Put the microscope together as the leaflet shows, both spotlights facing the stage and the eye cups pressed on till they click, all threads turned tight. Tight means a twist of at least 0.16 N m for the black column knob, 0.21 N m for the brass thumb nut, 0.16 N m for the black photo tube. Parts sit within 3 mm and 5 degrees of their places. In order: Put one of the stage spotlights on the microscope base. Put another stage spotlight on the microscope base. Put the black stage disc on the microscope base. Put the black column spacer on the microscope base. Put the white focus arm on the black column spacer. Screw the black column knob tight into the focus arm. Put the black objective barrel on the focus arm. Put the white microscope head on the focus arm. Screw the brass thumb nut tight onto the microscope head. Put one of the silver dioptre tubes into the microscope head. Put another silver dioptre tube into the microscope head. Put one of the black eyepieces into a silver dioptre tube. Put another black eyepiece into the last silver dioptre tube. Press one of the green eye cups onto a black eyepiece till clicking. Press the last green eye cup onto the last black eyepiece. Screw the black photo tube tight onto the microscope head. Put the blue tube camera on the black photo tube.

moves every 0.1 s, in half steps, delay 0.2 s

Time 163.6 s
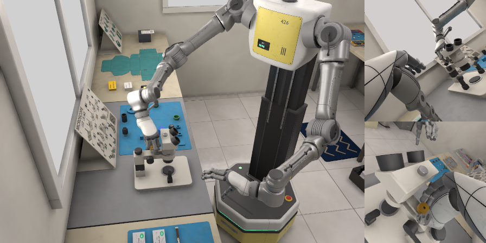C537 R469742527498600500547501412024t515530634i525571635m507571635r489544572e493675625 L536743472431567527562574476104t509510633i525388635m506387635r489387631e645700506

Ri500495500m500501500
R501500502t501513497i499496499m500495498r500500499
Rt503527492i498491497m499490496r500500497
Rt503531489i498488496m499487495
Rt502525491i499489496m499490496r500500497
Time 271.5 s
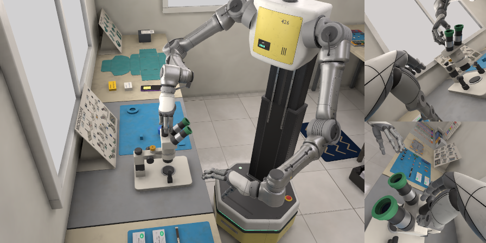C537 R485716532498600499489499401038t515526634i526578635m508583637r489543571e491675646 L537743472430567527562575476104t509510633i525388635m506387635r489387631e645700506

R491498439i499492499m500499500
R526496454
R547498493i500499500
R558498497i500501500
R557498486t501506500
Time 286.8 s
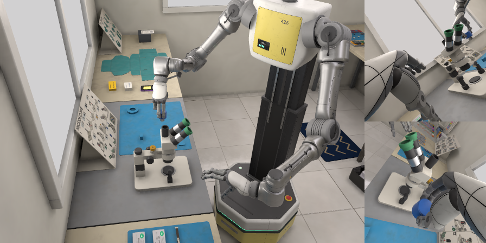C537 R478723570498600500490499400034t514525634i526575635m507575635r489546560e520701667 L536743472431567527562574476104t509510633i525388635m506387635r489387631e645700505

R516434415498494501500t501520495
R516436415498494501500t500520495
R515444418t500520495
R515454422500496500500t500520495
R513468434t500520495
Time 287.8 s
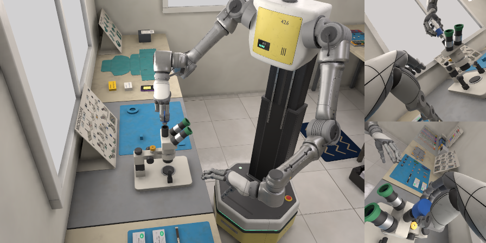C537 R484700530498600500498500400034t514525634i526575635m507575635r489546560e505690629 L536743472431567527562574476104t509510633i525388635m506387635r489387631e645700506

Rt500520495
Rt500520495
Rt500520495
Rt500520495
R502498504t500520495
Rt500520495
R502498504t500520495
Rt500520495
Rt500520495
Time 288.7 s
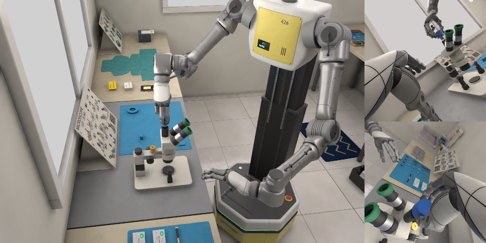C537 R484702530498600499498499400034t514525634i526575635m507575635r489546560e507692629 L536743472431567527562574476104t509510633i525388635m506387635r489387631e645700506

Rt500520495
R501500502502500499500t500520495
R500502500505500496500t500520495
R500504500504500494500t500520495
R502504499503500497500t500520495
R503504501t500520495
R501504502t500520495
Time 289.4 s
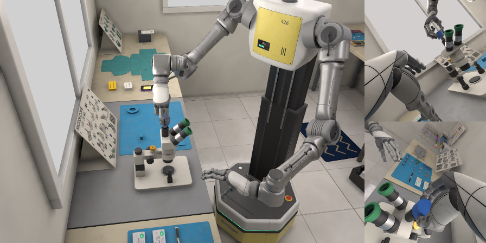C537 R484703530501600502498502400034t514525634i526575635m507575635r489546560e506691628 L536743472431567527562574476104t509510633i525388635m506387635r489387631e645700506

R501504502t499520495
R501504502t499520495
R501506502t499520495
R501506502t499520495
R502506504t499520495
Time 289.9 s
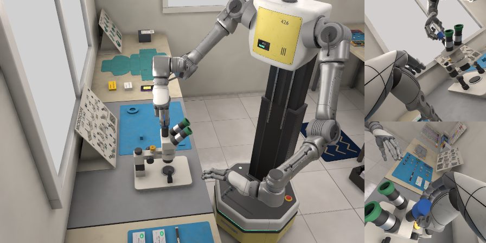C537 R484705529501600502498502400034t514525634i526575635m507575635r489546560e507691628 L536743472431567527562574476104t509510633i525388635m506387635r489387631e646700506

R502506504t499520495
R501508502t499520495
R501508502t499520495
R503506503t499520495
R503504503t499520495m500489496
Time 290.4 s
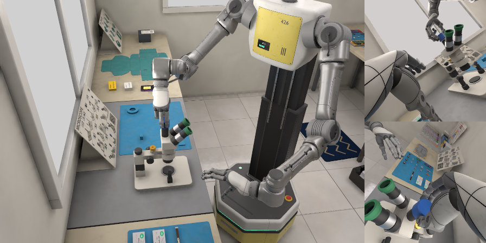C537 R484707529501600502498502400034t514525634i526575635m507575635r489546560e507692629 L536743472431567527562574476104t509510633i525388635m506387635r489387631e645700506

Rt499520495
R501500502t499520495
Rt499520495
Rt499520495
Rt499520495
Rt499510498i499495499m500494498
R501498502t500501500i500499500m500499500
Rt500499500i500501500m500501500
hold
Rt500500499i500501500m500501500
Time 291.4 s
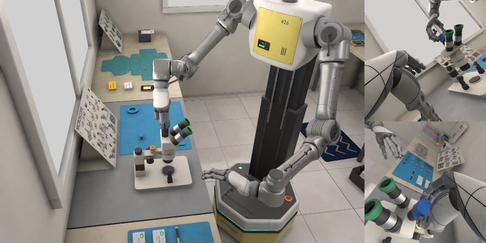C537 R484708529501600502498502400036t514523634i526575635m507576635r489546560e508692629 L536743472431567527562574476104t509510633i525388635m506387635r489387631e645700506

Rt500499500i500501500m500501500
R502486504t499496500i500506500m500506500
R502464504t499492500i500510500m500510500r500498505
R506444513t498490500i500512500m500511500r500497507
R511432530t498489500i500511500m500511500r500497507
R520440557t498489500i499511500m500510500r500499506
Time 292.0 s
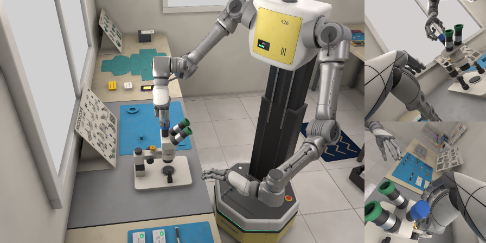C537 R484702530501600502498502400054t513515634i526586635m507586635r489544564e506691628 L536743472431567527562574476104t509510633i525388635m506387635r489387631e645700506

R531464587t499492500i499509500m500509500
R534482601r500500503e512522569
R534488599i500502500
R528492586
R524494570
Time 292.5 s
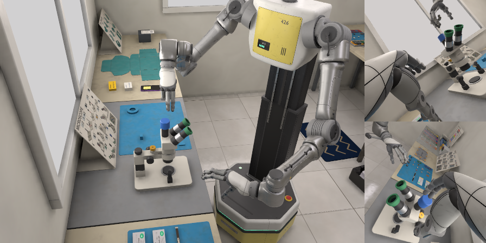C537 R491693548500600501498501400077t511504634i525598636m507598635r489543571e506692639 L536743472431567527562575476104t509510633i525388635m506387635r489387631e645700506

R519494555
R515496541
R509498527
R506498513
hold
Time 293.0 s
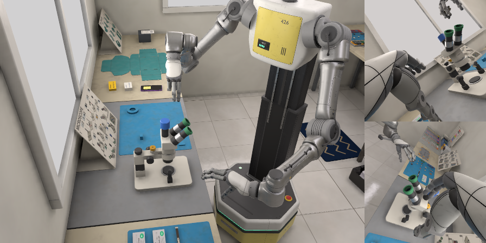C537 R496691564500600502498502400078t511504634i525598636m507598635r489543571e509695653 L536743472431567527562574476104t509510633i525388635m506387635r489387631e645700505

hold
hold
hold
hold
hold
